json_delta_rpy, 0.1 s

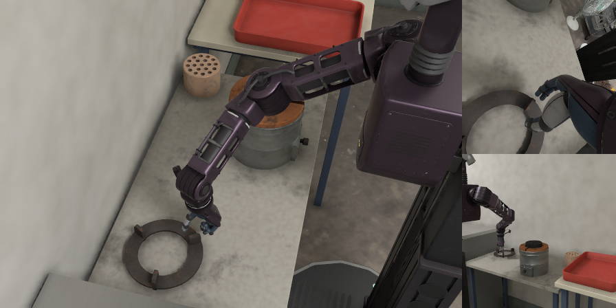R 454 98 78, 37 29 -88, -70 -53 -48, 45, tips 12 11 104, 20 69 105, 5 68 106, -8 34 56, -18 33 50. Base. Camera 180 801 1243, 17 -63 -76, -96 -28 2

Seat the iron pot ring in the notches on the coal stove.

{"arm": {"grip": 0.57}}
